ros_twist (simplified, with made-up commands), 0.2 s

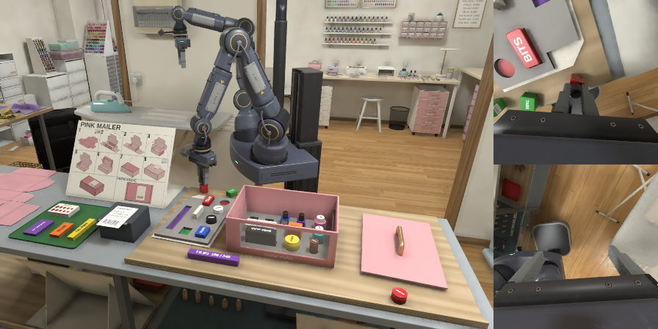R 345 -344 433, 0 0 -100, 0 -100 0, 110. L 350 209 62, 1 0 -100, 52 -86 0, 17. Base. Camera 520 1418 655, -25 -88 -40, -96 27 0

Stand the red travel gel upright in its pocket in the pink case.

right_twist: {linear: {x: 0.000, y: 0.000, z: 0.000}, angular: {x: 0.00, y: 0.00, z: 0.00}}
right_gripper: {position: 0.110}
left_twist: {linear: {x: -0.004, y: 0.003, z: 0.121}, angular: {x: 0.00, y: 0.00, z: 0.00}}
left_gripper: {position: 0.000}
cmd_vel: {linear: {x: 0.000, y: 0.000}, angular: {z: 0.00}}
